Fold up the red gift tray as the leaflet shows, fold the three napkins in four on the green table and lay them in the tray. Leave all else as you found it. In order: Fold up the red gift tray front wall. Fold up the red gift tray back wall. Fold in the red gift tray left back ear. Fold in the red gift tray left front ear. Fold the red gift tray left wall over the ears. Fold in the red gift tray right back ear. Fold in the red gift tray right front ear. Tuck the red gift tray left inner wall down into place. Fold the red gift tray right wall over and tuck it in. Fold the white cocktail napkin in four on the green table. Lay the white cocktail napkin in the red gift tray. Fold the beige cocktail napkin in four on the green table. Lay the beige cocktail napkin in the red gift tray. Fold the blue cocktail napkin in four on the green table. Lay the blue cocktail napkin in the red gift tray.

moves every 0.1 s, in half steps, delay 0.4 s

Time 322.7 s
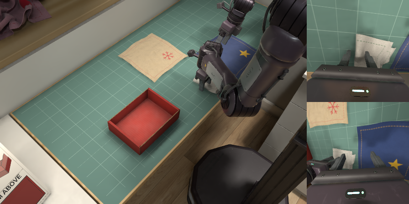C552 R578724503473596489562526574078e665625516 L561746462505600505566493574044e563661375

L501502498
L501506498
L501506498
L501508498
hold
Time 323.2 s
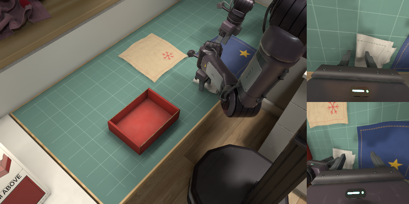C552 R578724503473596489562526574078e665625516 L561746461505600505566493574044e563661375

hold
L501506498501500498494
L504506502
L505506503504500497488
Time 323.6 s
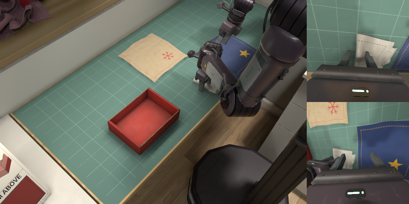C552 R578723503473596489562526574078e665625516 L561746461504600505567494574045e562661376

L506504506
L508504506505500496482
L510504507506500497500
L510504507507500495494
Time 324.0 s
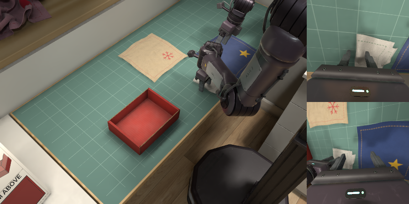C552 R578724503473596489562526574078e664625516 L561746461504600504566495575045e562661376

L510504507508500493500
L511504508508500493490
L511506508507500495490
L513504509507500495493
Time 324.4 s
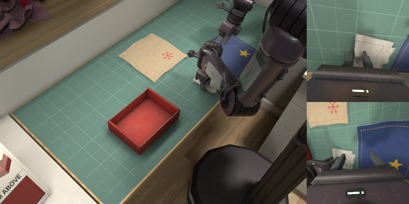C552 R578724503473596489562526574078e664625516 L561746462505600505566493575029e562661376

L511504508507500495500
L510502507506500494495
L510502507506500494500
L507502504
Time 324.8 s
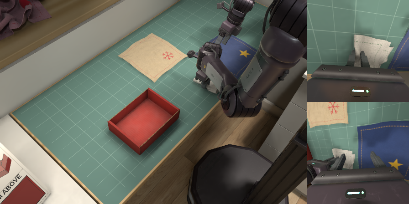C552 R578723503473596489562526574078e665625516 L562746463507599509566489574016e563661375

L506502501
L504504500503500499500
L503504499
hold
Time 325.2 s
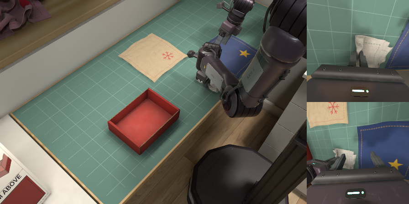C552 R578724503473596489562526574078e665625516 L563746464511599512565484574009e564661375

L503506499
hold
hold
Le487498507
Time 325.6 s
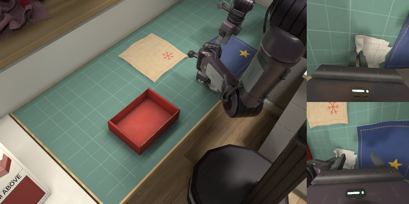C552 R578723503473596489562526574078e665625516 L564746465511598513565483574008e564661375

L503506499e467494512
Le453490516
Le449488518
Le448486520
Le447482522
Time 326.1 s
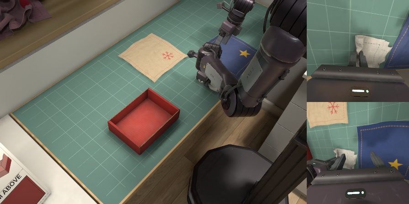C552 R578723503473596489562526574078e665625516 L564746465511599513565483574008e561660376

Le448480524
L504506500e452478526
Le453476529
Le456472531
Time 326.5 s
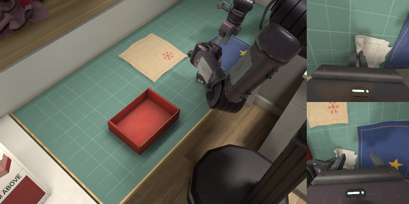C552 R578723503473596489562526574078e665625516 L564746465511599513565483574008e549657379

Le460470533
Le463470535
Le465468536
Le468466538
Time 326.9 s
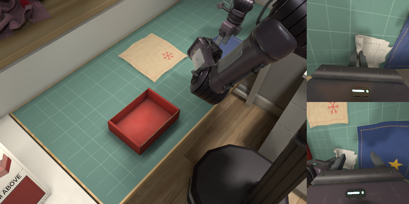C552 R578724503473596489562526574078e665625516 L564746465511599513565483574008e541654383

L506506501501502498500e474466540
Le478464541
Le482462542
Le484462542
